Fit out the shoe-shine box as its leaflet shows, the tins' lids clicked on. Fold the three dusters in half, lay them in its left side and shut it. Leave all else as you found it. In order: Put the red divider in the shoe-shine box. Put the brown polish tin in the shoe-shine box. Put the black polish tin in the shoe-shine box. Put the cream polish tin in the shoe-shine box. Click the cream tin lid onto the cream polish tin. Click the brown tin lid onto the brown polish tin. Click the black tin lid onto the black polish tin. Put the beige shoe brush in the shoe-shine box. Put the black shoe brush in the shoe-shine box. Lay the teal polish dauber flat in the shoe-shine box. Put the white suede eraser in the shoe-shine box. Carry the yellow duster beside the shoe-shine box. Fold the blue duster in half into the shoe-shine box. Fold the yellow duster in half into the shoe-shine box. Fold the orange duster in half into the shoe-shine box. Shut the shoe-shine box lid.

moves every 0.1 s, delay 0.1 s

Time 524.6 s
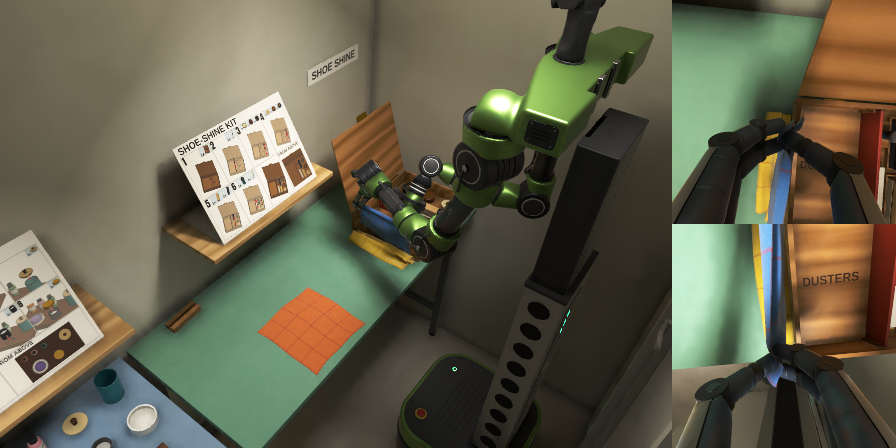C541 R570807604494600504562500579000t500486642i512496644m488499642e665765589 L531807634473594521561500579000t500506641i512493644m488494644e578759532

R516505522499500499500 L515505522
R517508521 L516508521
R517510520499500498500 L516510520
R516512519 L516512519
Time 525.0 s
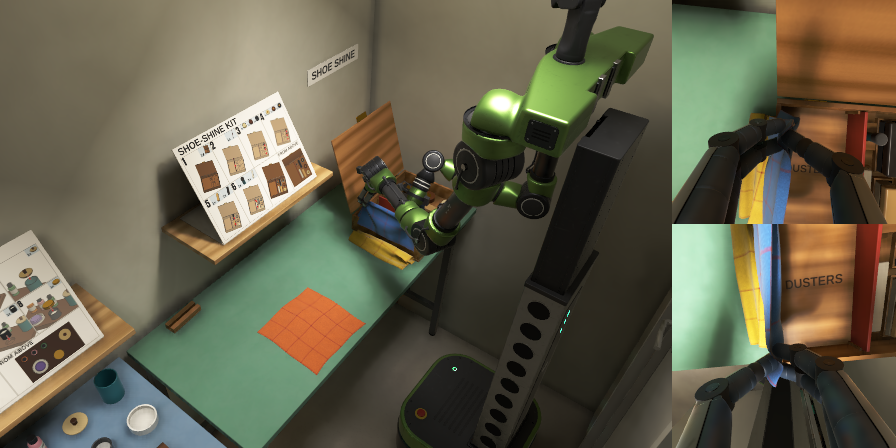C541 R575809612496600503562500579000t500486642i512496644m488499642e667765588 L536810641473594521561500579000t500506641i512493644m488494644e578757537

R515513517499500498500 L514512517
R510510512 L510510512
hold
L502501501
